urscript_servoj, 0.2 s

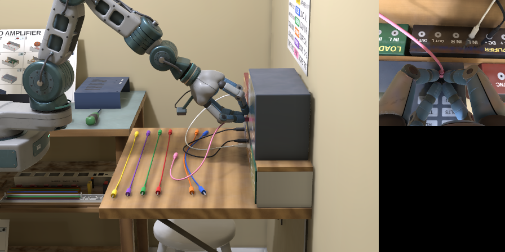R joints 9 -2 13 123 -7 -9 -52, 748 -52 149, 80 2 -61, 40 73 55, 14, tips 0 -20 156, 17 0 156, 0 13 153, -13 0 153. Torso joints 552. Base. Camera 669 -1697 604, -4 96 -29, 100 3 -2
servoj([0.1630, -0.0381, 0.2341, 2.1466, -0.1229, -0.1513, -0.9144])
rq_move(233)
set_thumb([0.000, -0.020, 0.156])
set_index([0.017, 0.000, 0.156])
set_middle([0.000, 0.013, 0.153])
set_ring([-0.013, 0.000, 0.153])
set_torso([0.552])
set_base([0.000, 0.000, 0.0000])

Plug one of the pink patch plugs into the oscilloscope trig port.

servoj([0.1642, -0.0389, 0.2174, 2.1602, -0.1247, -0.1554, -0.9142])
rq_move(202)
set_thumb([0.000, -0.026, 0.158])
set_index([0.028, 0.000, 0.158])
set_middle([0.000, 0.027, 0.158])
set_ring([-0.026, 0.000, 0.158])
set_base([0.000, 0.000, -0.0002])
